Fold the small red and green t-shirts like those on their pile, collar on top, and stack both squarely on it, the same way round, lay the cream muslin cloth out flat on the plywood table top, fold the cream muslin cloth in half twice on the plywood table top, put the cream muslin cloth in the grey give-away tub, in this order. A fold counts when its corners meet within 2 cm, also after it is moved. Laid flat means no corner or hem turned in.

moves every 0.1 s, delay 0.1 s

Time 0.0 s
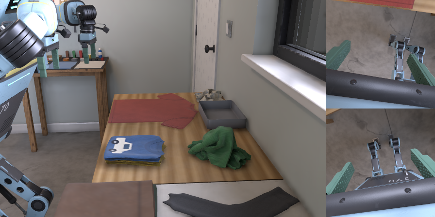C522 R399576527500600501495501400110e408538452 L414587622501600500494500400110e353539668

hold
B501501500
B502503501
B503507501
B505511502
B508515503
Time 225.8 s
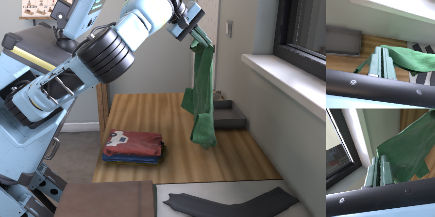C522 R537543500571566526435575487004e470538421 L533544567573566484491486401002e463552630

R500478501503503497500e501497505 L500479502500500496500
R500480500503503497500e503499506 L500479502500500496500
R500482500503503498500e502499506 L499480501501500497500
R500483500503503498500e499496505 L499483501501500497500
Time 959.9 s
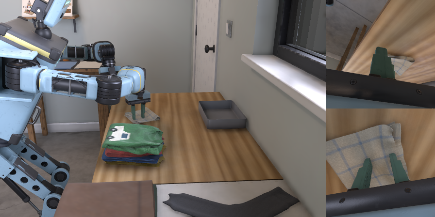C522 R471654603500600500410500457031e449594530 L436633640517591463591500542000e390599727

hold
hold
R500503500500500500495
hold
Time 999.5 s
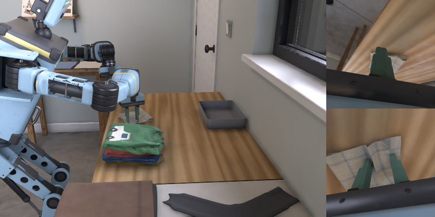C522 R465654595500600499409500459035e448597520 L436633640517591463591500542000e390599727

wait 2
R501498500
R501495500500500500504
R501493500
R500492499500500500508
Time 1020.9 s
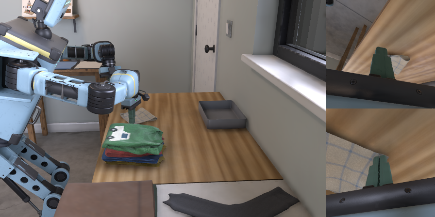C522 R465653586499600499463499407001e446596512 L436633640517591463591500542000e390599727

R498500499
hold
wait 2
R499500498500500500510
R498500496500500500515
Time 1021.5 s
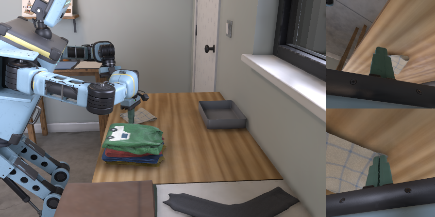C522 R464653586499600499463499407004e446596511 L436633641517591463591500542000e390599727

R498500496
R499500496
hold
hold
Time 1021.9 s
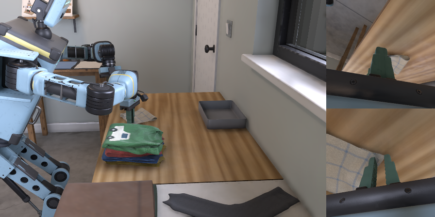C522 R463653584499600499463499407016e445596510 L436633640517591463591500542000e390599727

R499500499
R499501498
R499501497
R499501497
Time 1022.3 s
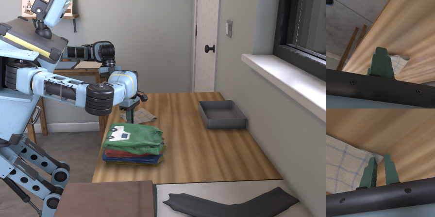C522 R463653584499600499463499407016e445596509 L436633640517591463591500542000e390599727

R499501498
R499501498
Re500496499
hold
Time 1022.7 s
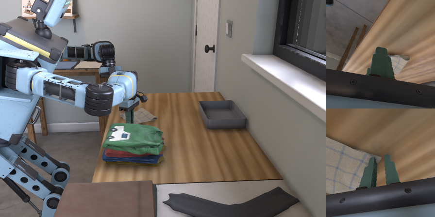C522 R463653583499600499463499407016e445595508 L436633640517591463591500542000e390598727

hold
hold
R500501500
R500504500
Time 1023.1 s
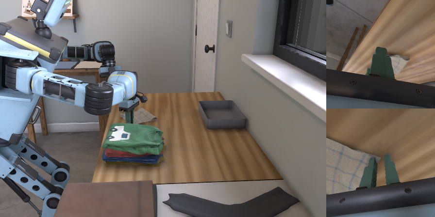C522 R463653582499600499463499407016e445595508 L436633640517591463591500542000e390598727

R500505500
R500504500
hold
hold
R500503500
R500502500
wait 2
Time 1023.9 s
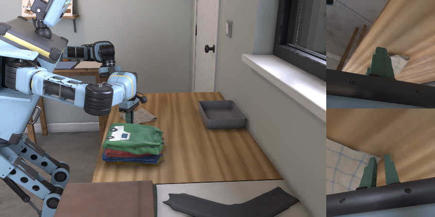C522 R463654583499600500463499407016e445595508 L436633640517591463591500542000e390598727

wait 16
R500498499
R500493499
R500489500
R500488500500500499505
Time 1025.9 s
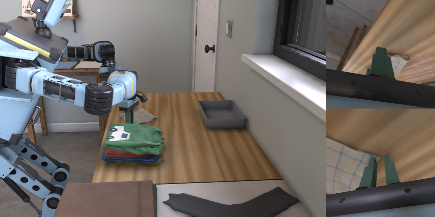C522 R463652582499600500463499407016e445594508 L436633640517591463591500542000e390598727

R501487500
R502487501500500500510
R503487503
R504488503500500500503
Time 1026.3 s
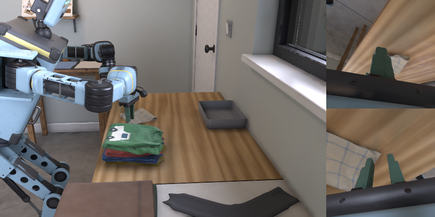C522 R463646583500600500463500407027e445592508 L436633640517591463591500542000e390598727

R504490503
R504492503
R503496503
hold
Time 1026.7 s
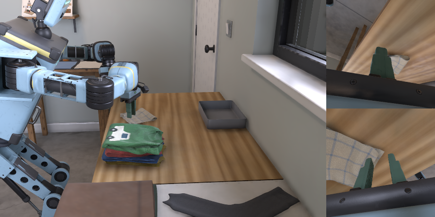C522 R465642584500600500463500407030e446590510 L436633640517591463591500542000e390598727

R500500500
hold
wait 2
R499499504500497500500 L500499502503500500510
R498497509500494500503 L500497504505499500508
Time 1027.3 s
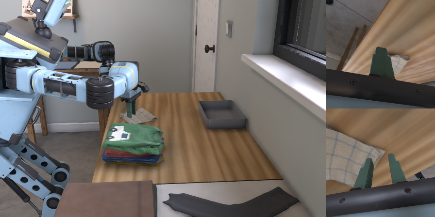C522 R465642585500600500466500406030e446590510 L436633641517592465591499542007e391598727

R498496512500492500500 L501496505507499500500
R497496512500491500500 L502496507508499500500
R497497513500490500500 L502496509508499500503
R497497514500490500500 L501495510509499500505
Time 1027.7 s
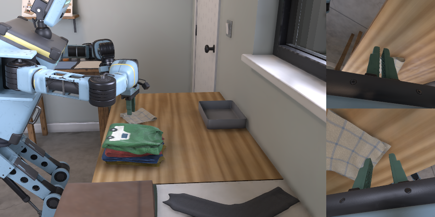C522 R464641590500600500478500403033e448589515 L436631644517595475590495543007e394595725

R497497515500489500500 L502495512510499500500
R497497515500488500503 L503494514510499499503
R496498515500488500500 L503494515510499500500
R496499516500488500500 L504494517511499500504
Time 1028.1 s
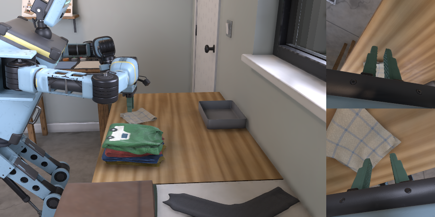C522 R462639597500600499495499400036e449589521 L438629649518598489589488543014e396591724

R496500516500487500500 L505495518511499500500
R496501515500487500500 L505494519511498500504
R496501515501487500500 L505494519509498501500
R496500515501488500500 L505494519507499502505
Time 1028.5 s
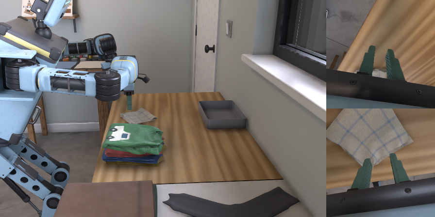C522 R461640603500600500514500401036e450589527 L440626657518598505589482543022e398588723

R496500514500488500500 L506495519502500504500
R496500513500488500500 L508495520498499506505
R496501513500489500500 L510495521497499506500
R496501512500490500500 L511495520497500506505
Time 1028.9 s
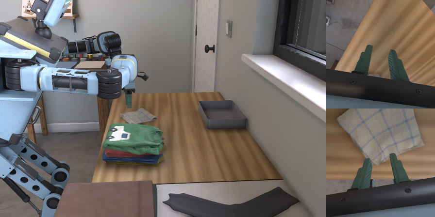C522 R459640609500600500531500405036e450589533 L443624666510599505589489544032e395586725

R496501511500490500500 L511496520497500506500
R497501509500491500500 L511496519497499505503
R497501509500492500500 L510496518497499505500e498495502
R498501507500493500500 L509497516498500504500e498491502
